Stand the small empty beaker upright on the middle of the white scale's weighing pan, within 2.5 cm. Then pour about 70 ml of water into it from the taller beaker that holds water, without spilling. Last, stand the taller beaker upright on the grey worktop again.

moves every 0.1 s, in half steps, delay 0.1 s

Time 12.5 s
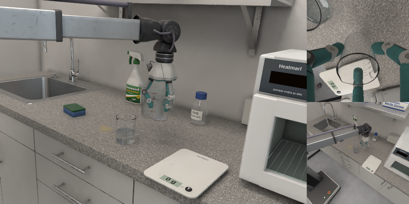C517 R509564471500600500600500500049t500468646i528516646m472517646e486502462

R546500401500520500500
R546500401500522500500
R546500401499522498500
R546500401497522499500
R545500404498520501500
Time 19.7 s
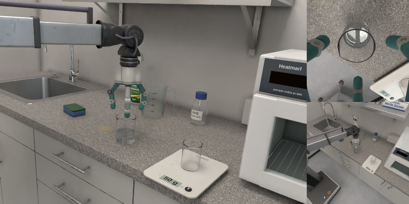C517 R479569474500600499590500457095t500444646i548528646m452528646e458508462

hold
hold
R501502497
R499510498e499510498
R500526500e499526498
R500542500e499540498
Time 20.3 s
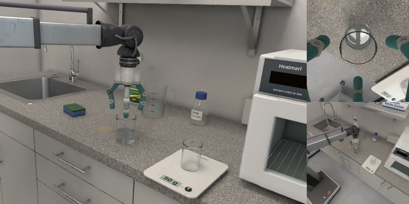C517 R478570474500600500590500457095t500444646i548528646m452528646e458508462

R500554500e499548498
R500560500e499548498
R500560500e499548498
R500556500e499546498
R500544500e499544498
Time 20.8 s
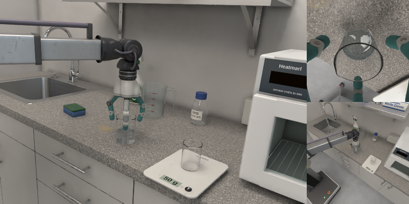C517 R478581474500600500590500457095t500444646i548528646m452528646e458520462

hold
hold
hold
hold
hold
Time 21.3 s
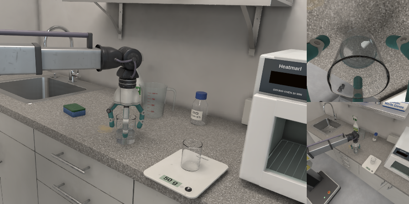C517 R479587475500600500590500457095t500444646i548528646m452528646e458525462

Rt500503500i498498500m502498500
Rt500506500i495497500m505497500
hold
Rt500505500i495497500m505497500
Rt500505500i495497500m505497500
Rt500505500
Rt500505500i495498500m504498500
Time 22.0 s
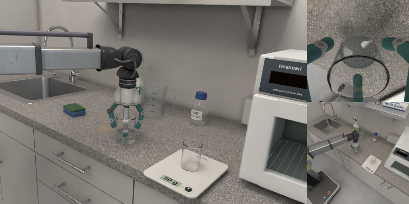C517 R479587475500600500590500457081t500452646i542524646m458524646e458525462

Rt500505500i496498500m504498500
Rt500504500i496498500m504498500
Rt500505500i496497500m504498500
Rt500504500i496498500m504498500
Rt500499500i500500501m500500501
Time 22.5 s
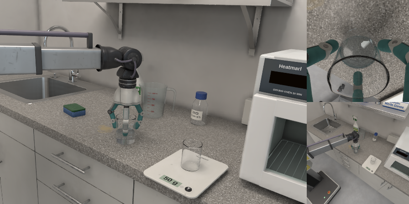C517 R479587475500600500590500457068t500459646i536521646m463521646e458525462

Rt500508499i489494498m511493498
Rt500517496i478487493m522487493
Rt500523493i471483489m529484489
hold
hold
R499498498m527484489
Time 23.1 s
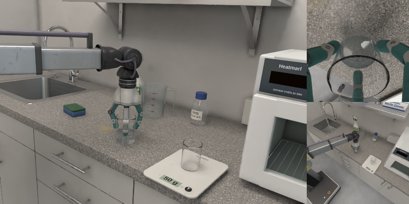C517 R479587475500600500590500457063t500461646i535520646m466520646e458525462

R499488498e497488499
R500474500e499476498
R500466500e499466498
R500470500e499472498
R500484500
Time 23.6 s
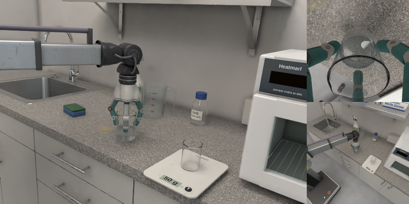C517 R479583474500600500590500457063t500461646i535520646m466520646e458521462

hold
hold
R506500494501502497500
R514498489503504493500
R530498476507506488500
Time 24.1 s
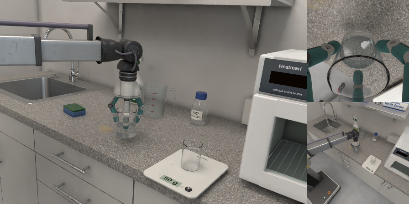C517 R479581474500600500590500457063t500461646i535520646m466520646e458519462

R545496466510510482500
R561492454515514471500
R570486446518516462500
R570476443520516457500
R570466446519514455500
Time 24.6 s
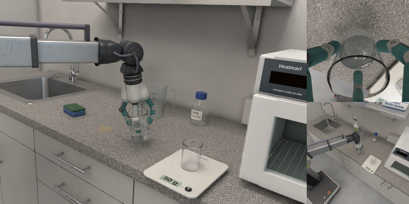C517 R492579466520597510584488447063t500461646i535520646m466520646e458519449

R567458450517514453500i472485489m526484489
R567450450519514452500
R566444451519514455500
R566438451517512456500
R567438450515512460500
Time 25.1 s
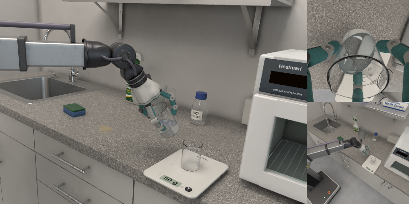C517 R511568453557579521568468434063t500461646i535520646m465520646e453519432

R569442448515512464500
R575454447512514474500
R580468446508514483500
R576484449503512491500
R566494455503510498500
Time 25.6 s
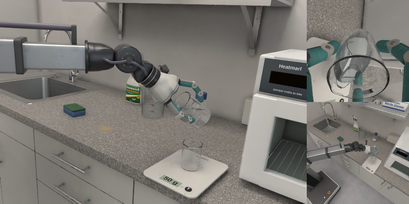C517 R531555441578559521550460423063t500461646i534520646m465520646e459519421

R552498462503508501500
R539498472502506499500
R526498481
R516498488500502500500
hold
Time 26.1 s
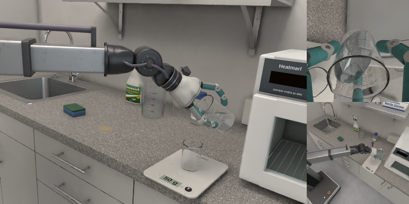C517 R544555432580557517545461419063t500461646i534520646m465520646e471519416

hold
hold
R500498500
hold
hold
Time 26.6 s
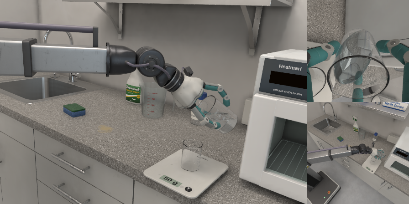C517 R545555431580557517544462419063t500461646i534520646m465520646e472519415

hold
hold
R497504499
R497516499e498518501
R500534500e500532500
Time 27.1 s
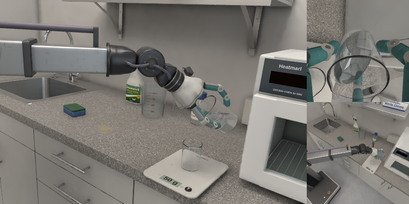C517 R545555431580557517544462419063t500461646i534520646m465520646e472520415

R500548500e503544501
R500554500e503548501
R499550498e500548500
R500540500e497544499
R500522500e497526499
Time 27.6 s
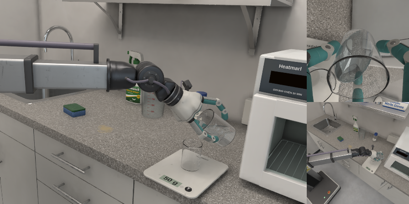C517 R545566431580558517545462419063t500461646i534520646m465520646e472530415

hold
hold
hold
hold
hold
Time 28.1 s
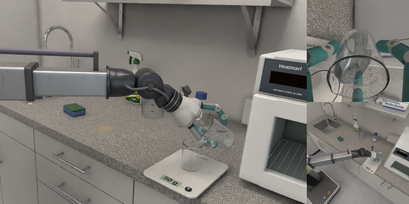C517 R545569431580557517544462419063t500461646i534520646m465520646e472533415

hold
R497488499501500494500
R497478499502500489500m527485489
R497472499505500485500
R500472500502500484500
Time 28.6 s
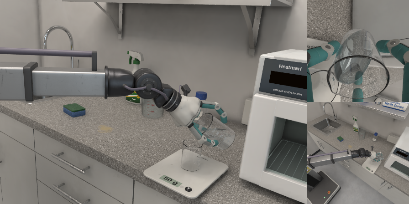C517 R545567431582554517543461419063t500461646i534520646m465520646e471533415

R502472499502500484500
R503474501503500486500
R504478500504500488500
R504482500502500489500
R503484501501500490500
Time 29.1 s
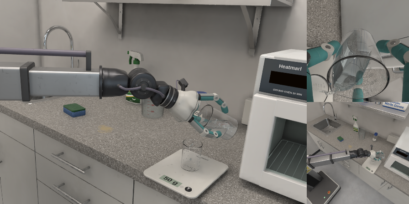C517 R546560431588544519538458417063t500461646i534520646m465520646e468533414

R501484502500500493500
R500482500500500493500
R499482498502500492500
R497484499502500492500
R498484501502500492500
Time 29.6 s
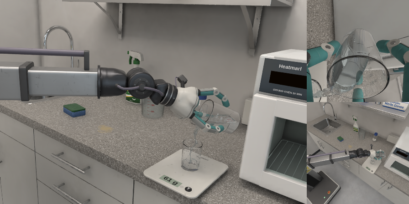C517 R546556431591537519535457417063t500461646i534520646m465520646e467533414

R498484501502500492500
R499484498502500492500
R499484498502500492500
R499484498502500492500
R497484499502500492500
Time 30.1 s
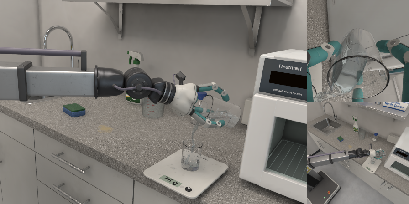C517 R546552431593530520532456416063t500461646i534520646m465520646e465533414

R497484499502500492500
R497484499502500492500
R497484499502500492500
R497484499502500492500
R497484499502500492500
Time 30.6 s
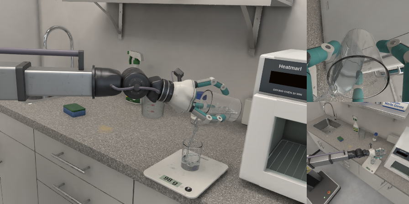C517 R546548431595524520529455416063t500461646i534520646m465520646e464533413

hold
hold
R497510499498500504500
R494524499498500511500
R493536500496500517500
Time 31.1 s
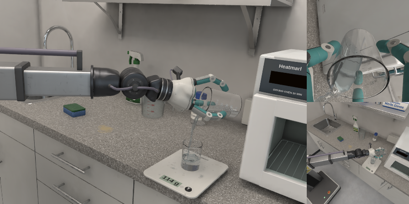C517 R545547431596522520528454416063t500461646i535520646m465520646e463533413

R494544499497500521500
R497544499495500522500
R500538500496500519500
R500524500498500511500
hold
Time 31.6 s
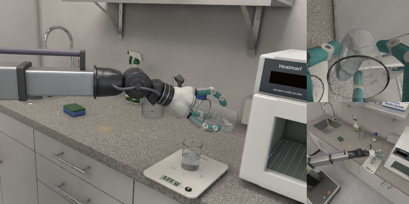C517 R544557431590538519536457417063t500461646i535520646m466520646e465533414

hold
hold
hold
R500496500
R500484500e501486502
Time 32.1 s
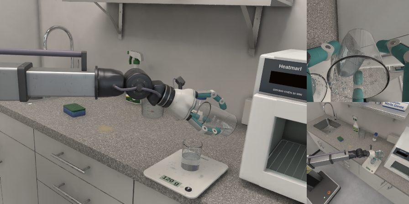C517 R544558431590540519536457417063t500461646i535520646m466520646e465534414

R500468500e501468502
R500452500e500456500
R499448498e498452501
R499452498e500452500
R499466498e500466500
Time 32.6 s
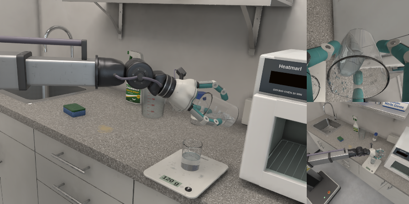C517 R544550431590540519536457417063t500461646i535520646m466520646e465526414

hold
hold
hold
hold
hold
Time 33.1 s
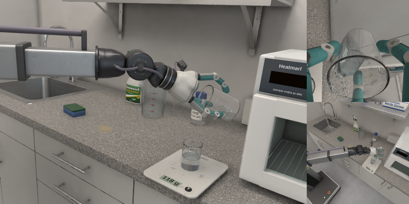C517 R544546431590540519536457417063t500461646i535520646m466520646e465522414

hold
hold
R492498505
R484498512
R469498525500496500500
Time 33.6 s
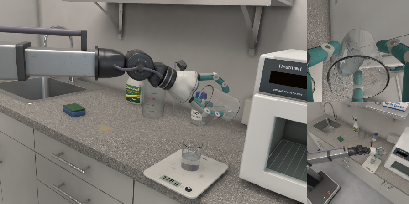C517 R544546431590540519536457417063t500461646i535520646m466520646e465522414

R453500535501494502500
R436504548499492503500
R427510556497492507500
R437532550495492518500
R453552537493494530500
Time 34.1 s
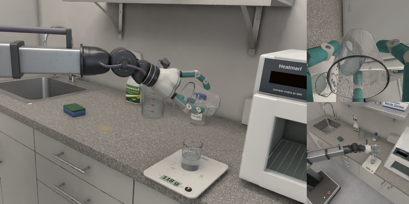C517 R531547441588542523541457420063t500461646i535520646m466520646e454522420

R468564528492494536500
R471564526490494537500
R474560522490496537500
R475556521489496538500
R477552520489496538500
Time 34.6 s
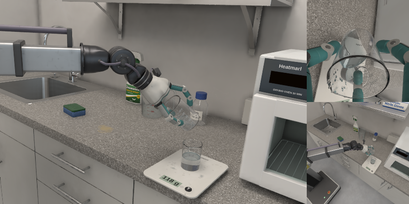C517 R521563449571566523556465425063t500461646i535520646m466520646e454522427

R478548521489496538500
R480546520488496536500
R480540520488496536500
R479536518489498535500
R477532520489498535500
